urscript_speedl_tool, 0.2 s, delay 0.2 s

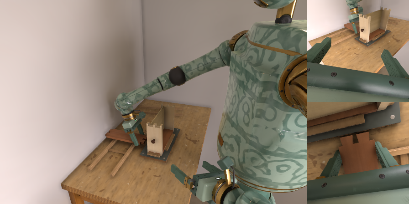R -82 597 848, 32 94 -12, -34 -1 -94, 69. L 106 434 465, -46 18 87, 88 26 41, 110. Base. Camera 1477, -1 42 91, 100 2 0

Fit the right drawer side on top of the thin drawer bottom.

speedl(in_tool([0.053, 0.002, -0.093, 0.00, 0.00, 0.00]), a=5) # right
rq_move(117) # right
speedl(in_tool([0.000, 0.000, 0.000, 0.00, 0.00, 0.00]), a=5) # left
rq_move(0) # left
set_base([0.000, 0.000, 0.00])
